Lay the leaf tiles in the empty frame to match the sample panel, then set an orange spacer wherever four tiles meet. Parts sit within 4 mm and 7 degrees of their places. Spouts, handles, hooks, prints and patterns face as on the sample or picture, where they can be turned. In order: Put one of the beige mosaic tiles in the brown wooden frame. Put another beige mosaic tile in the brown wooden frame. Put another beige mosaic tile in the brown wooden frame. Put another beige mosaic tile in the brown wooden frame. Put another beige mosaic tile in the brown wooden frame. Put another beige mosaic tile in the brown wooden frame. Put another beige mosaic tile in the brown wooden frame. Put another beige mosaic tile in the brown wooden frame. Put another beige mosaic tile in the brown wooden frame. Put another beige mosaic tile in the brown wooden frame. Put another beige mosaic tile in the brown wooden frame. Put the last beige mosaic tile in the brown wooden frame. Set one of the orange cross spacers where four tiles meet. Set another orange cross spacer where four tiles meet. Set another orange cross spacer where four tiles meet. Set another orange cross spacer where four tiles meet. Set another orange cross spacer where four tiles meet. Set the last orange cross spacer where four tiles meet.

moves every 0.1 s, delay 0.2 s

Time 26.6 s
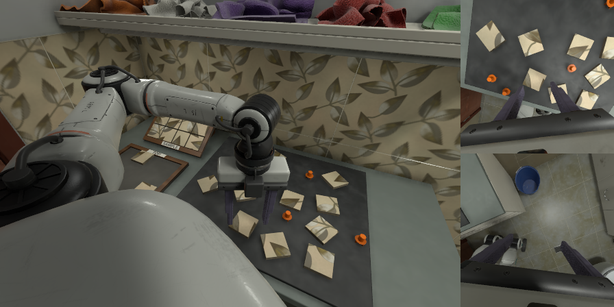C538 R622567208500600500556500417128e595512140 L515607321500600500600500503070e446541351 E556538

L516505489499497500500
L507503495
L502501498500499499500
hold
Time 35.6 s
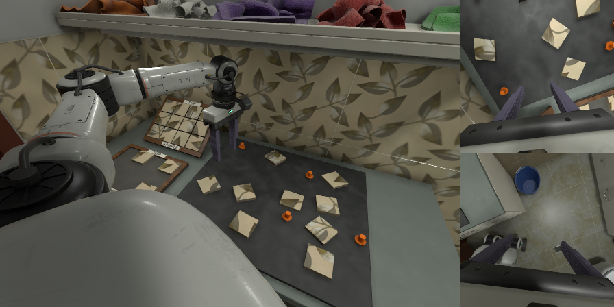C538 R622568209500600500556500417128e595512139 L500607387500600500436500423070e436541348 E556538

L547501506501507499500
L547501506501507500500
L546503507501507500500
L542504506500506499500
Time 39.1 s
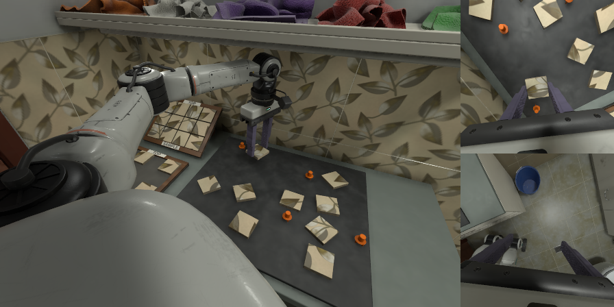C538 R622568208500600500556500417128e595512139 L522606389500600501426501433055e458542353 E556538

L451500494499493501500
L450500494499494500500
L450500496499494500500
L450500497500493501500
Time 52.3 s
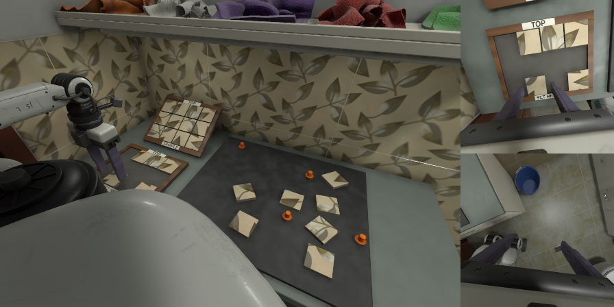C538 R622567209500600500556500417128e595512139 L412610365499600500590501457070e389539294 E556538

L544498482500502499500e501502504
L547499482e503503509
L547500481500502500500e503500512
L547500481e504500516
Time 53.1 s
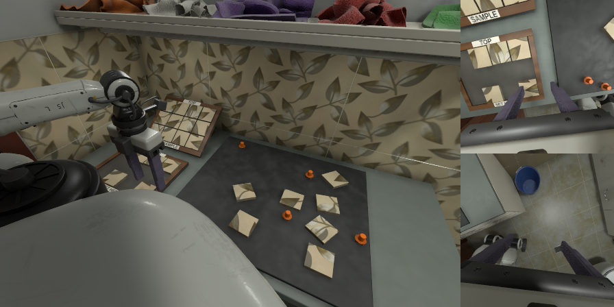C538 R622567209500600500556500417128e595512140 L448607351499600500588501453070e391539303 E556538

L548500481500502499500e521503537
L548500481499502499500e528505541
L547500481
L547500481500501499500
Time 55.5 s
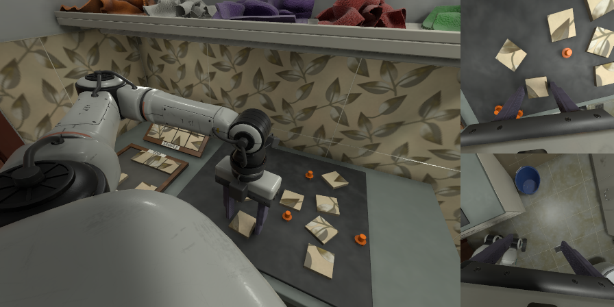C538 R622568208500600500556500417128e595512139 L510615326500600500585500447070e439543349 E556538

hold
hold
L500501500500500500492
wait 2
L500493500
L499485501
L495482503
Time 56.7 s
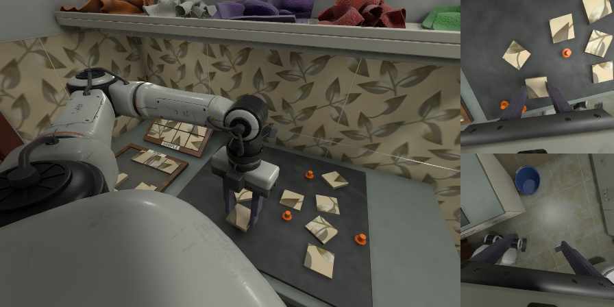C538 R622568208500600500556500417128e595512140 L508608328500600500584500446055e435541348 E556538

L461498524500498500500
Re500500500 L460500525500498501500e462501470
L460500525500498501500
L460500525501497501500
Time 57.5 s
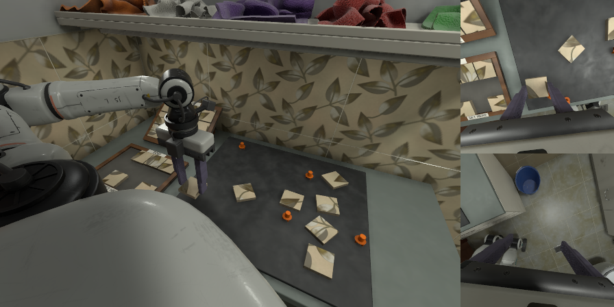C538 R622568208500600500556500417128e595512139 L474604348500600500588500452055e403539324 E556538

L461503524501498501500e489501482
L462507523e492501486
L466511522500498501500
L475512516
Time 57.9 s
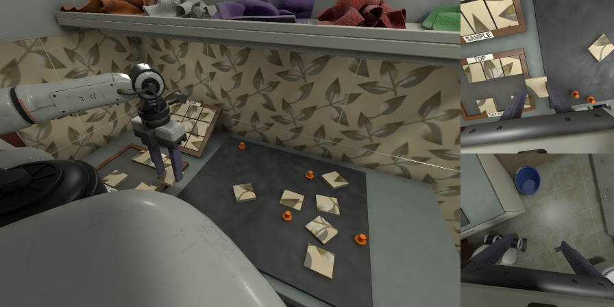C538 R622568209500600500556500417128e595512139 L456605359500600500589499455055e396539314 E556538

L485512509501499500500
L494507504
hold
L500500500
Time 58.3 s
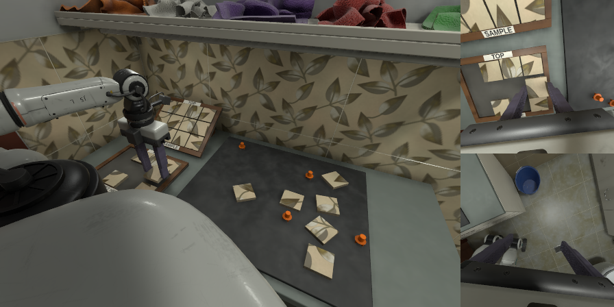C538 R622568208500600500556500417128e595512139 L445610366500600500590500457055e395539310 E556538

hold
hold
L499504500
L499508500
L499508500
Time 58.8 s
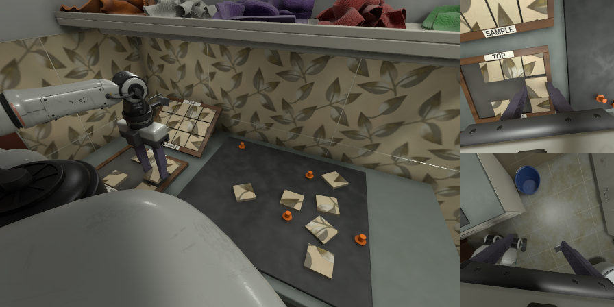C538 R622568208500600500556500417128e595512139 L444611366500600500590500457055e395539310 E556538

L500506500
L501505500
L502504500
hold
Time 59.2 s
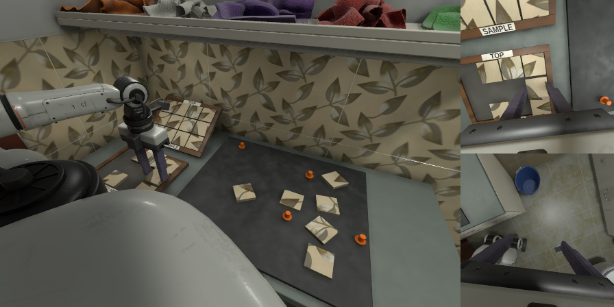C538 R622568208500600500556500417128e595512139 L444614366500600500590500457055e395539310 E556538

L501501499500500500515
hold
L500500500
hold
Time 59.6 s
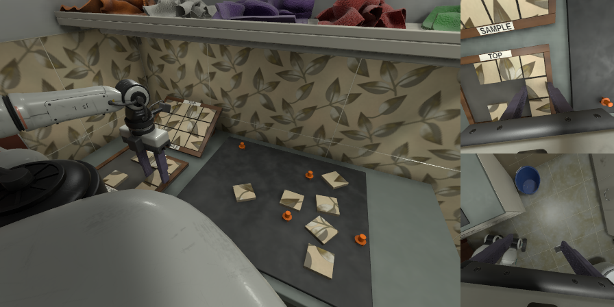C538 R622568208500600500556500417128e595512139 L445616366500600500590500457055e395539311 E556538

hold
hold
L500492500
L501485500
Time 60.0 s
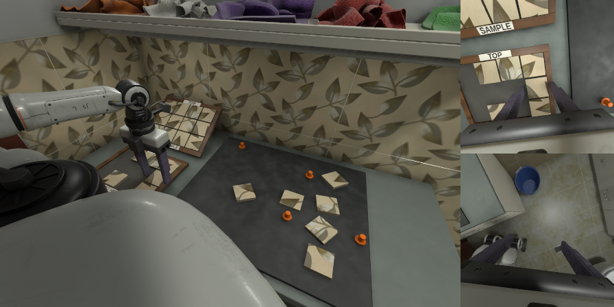C538 R622568209500600500556500417128e595512139 L445616366500600500590500457070e395539311 E556538

L506483498e501502502
L513484497e504503506
L526489495e508500514
L538494492e513500522
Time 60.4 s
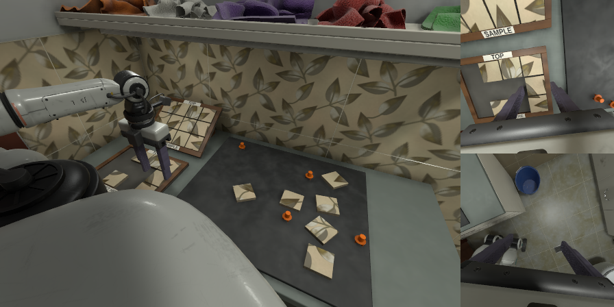C538 R622568209500600500556500417128e595512140 L447609366500600500590500457070e395539311 E556538

L545498490e517501527
L547500490e520501529
L547500489e524501530
L548500489500501500500
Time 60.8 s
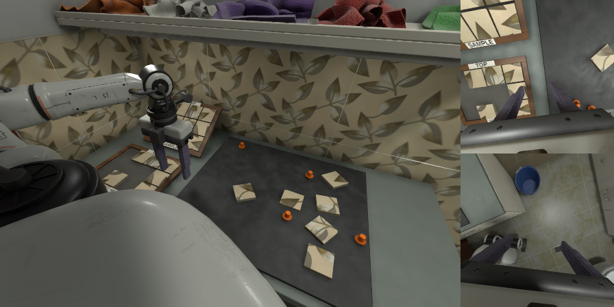C538 R622567209500600500556500417128e595512140 L464607362500600500590500457070e400539319 E556538

L548500490
L548500490
L548500490
L548500490
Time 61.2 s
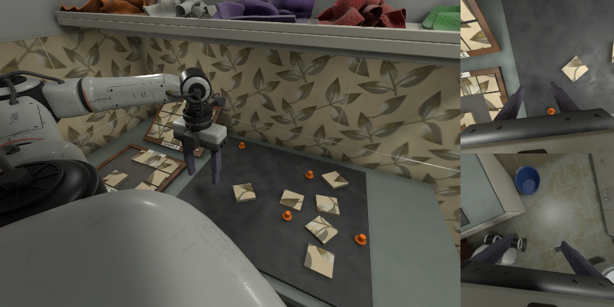C538 R622568208500600500556500417128e595512140 L485607358499600500590501457070e412540333 E556538

L548500490
L548500489500501499500
L548500489
L547500490
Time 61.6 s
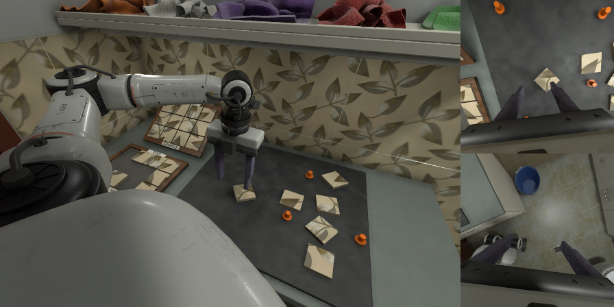C538 R622568208500600500556500417128e595512139 L507607353499600500590501456070e430540345 E556538

L547500490e545499511
L547501490e546498508
L546503490500501499500e544498505
L542505491e540501501
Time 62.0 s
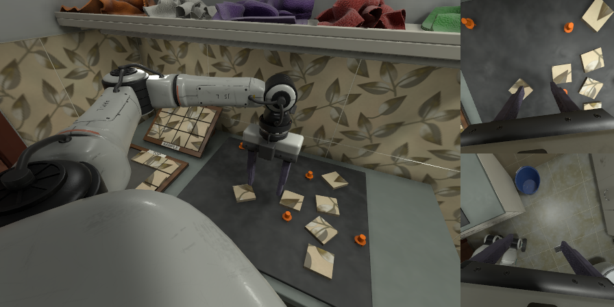C538 R622568209500600500556500417128e595512139 L528607348499600500590501456070e451541352 E556538

L530505494
L518505496
L508503499
hold
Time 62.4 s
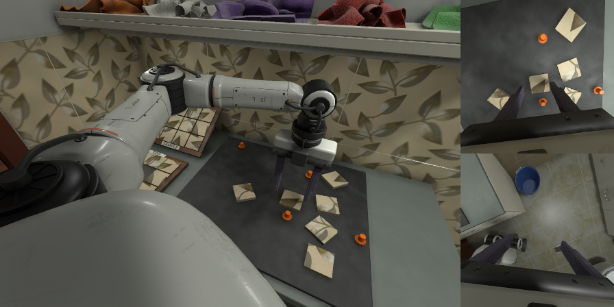C538 R622567209500600500556500417128e594512140 L544609345499600500589500455070e469541353 E556538

hold
hold
L499506500
L499512500500499500500
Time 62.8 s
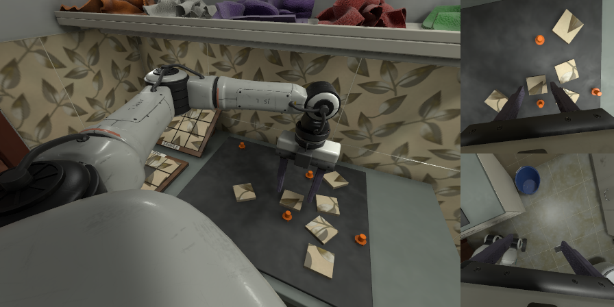C538 R622567209500600500556500417128e595512140 L545609345500600500589500455070e471541353 E556538

L500512500
L500509500
L500506500
L500504500500500500479
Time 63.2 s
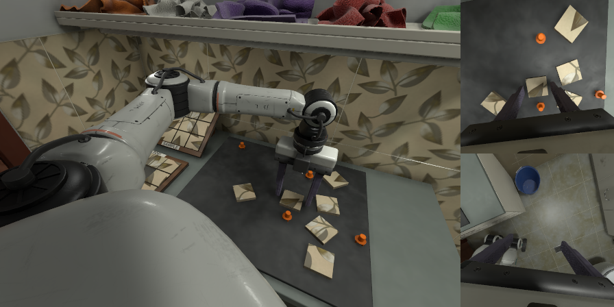C538 R622567208500600500556500417128e595512139 L545614345500600500590500456070e470543353 E556538

L500502500
L500501500
hold
hold
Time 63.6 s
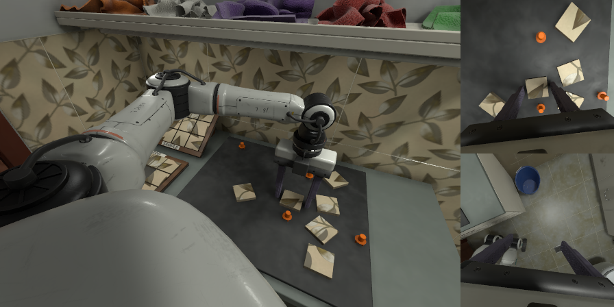C538 R622568208500600500556500417128e595512139 L545615345500600500590500456067e470543353 E556538

hold
L500500500500500500492
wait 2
L500493500
L499485500
L494481502
L485482504
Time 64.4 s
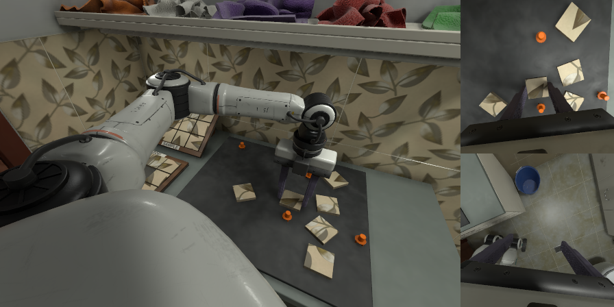C538 R622567208500600500556500417128e595512139 L545614345500600500590500456055e470543353 E556538

L473484507
L460486511
L453492513
L451497513
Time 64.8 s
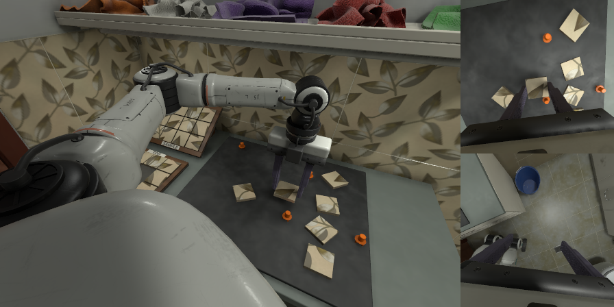C538 R622568209500600500556500417128e594512140 L538606347500600500590500456055e463541353 E556538

L450500513
L450500514
L450500514
L450500514
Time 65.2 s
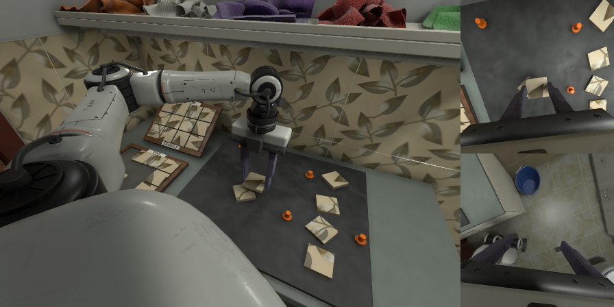C538 R622568208500600500556500417128e595512139 L516604353501600500590500456055e441540350 E556538

L450500514500499501500
L450500513
L450500513
Re500500500 L450500514e468502472
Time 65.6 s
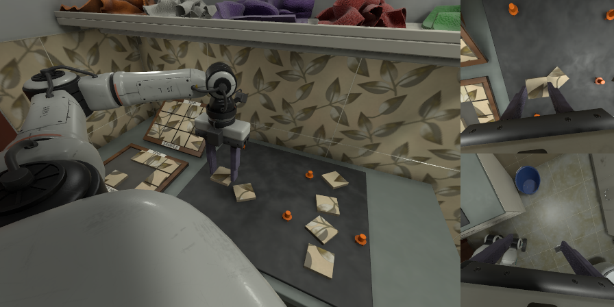C538 R622567208500600500556500417128e595512139 L494604359500600500590500456055e421540340 E556538

L450500514
L451500514
L450500514
L450499514e482500476
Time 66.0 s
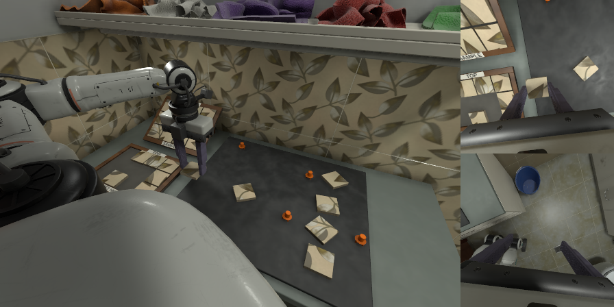C538 R622567208500600500556500417128e595512139 L472604365500600500590500456055e406540327 E556538

L450499514e485502478
L450500514e488502480
L450501514e489501482
L451502514500499501500e492500485
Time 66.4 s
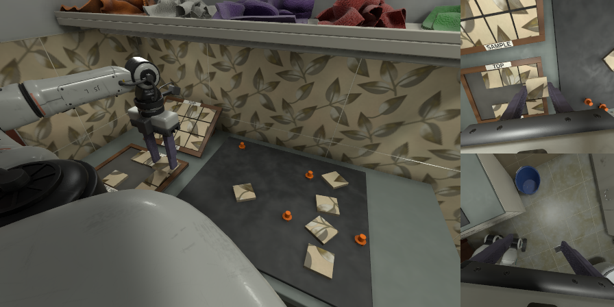C538 R622568209500600500556500417128e595512139 L449604371500600500590500457055e398540316 E556538

L453507513e494499489
L457512511e495500492
L469513508e497501495
L482512506501500500500e498501497
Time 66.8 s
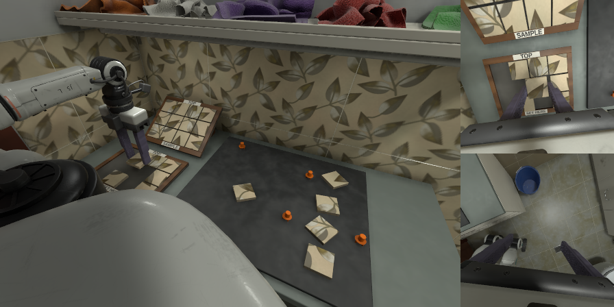C538 R622567208500600500556500417128e595512139 L427606377500600499590500457055e394540310 E556538

L492507503e500502498
hold
hold
hold
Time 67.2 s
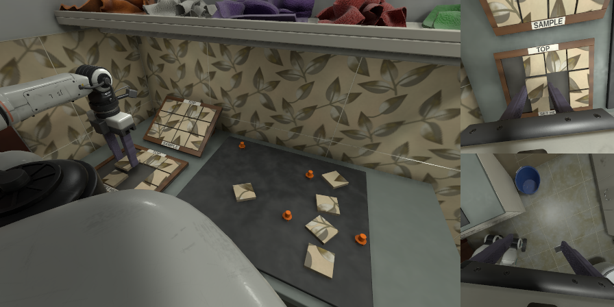C538 R622567208500600500556500417128e595512139 L417611379500600500590500457055e394540308 E556538

L500504500
L500508500
L500508500
L500507500
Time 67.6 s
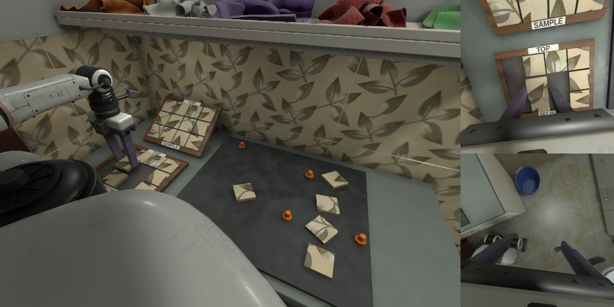C538 R622567209500600500556500417128e595512140 L417612379500600500590500457055e394541308 E556538

L500505500
L500503500
L500502500
L500501500500500500515
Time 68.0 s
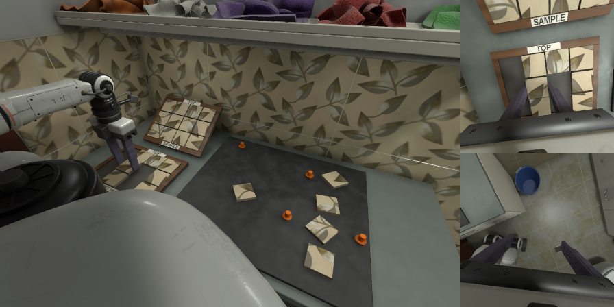C538 R622567208500600500556500417128e595512140 L417615379500600500590500457055e394541308 E556538

hold
hold
hold
hold
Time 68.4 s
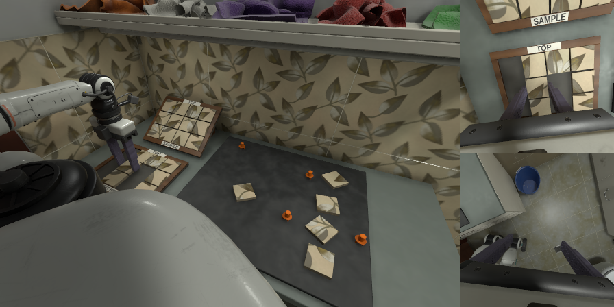C538 R622567208500600500556500417128e595512140 L417615379500600500590500457055e394541308 E556538

hold
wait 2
L500493500
L501485500
L507482499500499500500
